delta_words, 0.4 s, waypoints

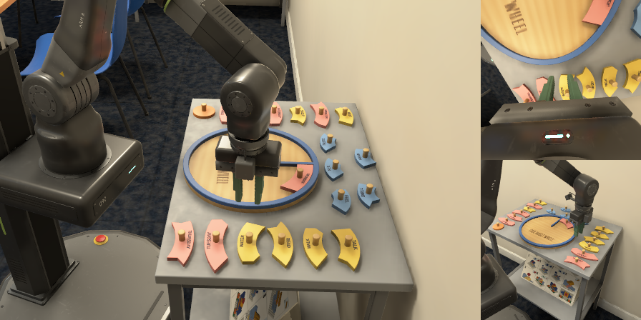R 27 612 734, 3 100 6, 98 -2 -19, 25. Camera 681, 1 59 81, 100 -2 0

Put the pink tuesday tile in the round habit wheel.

R left 55 down 2 near 57 tipnear 3 cw 33 tipleft 2
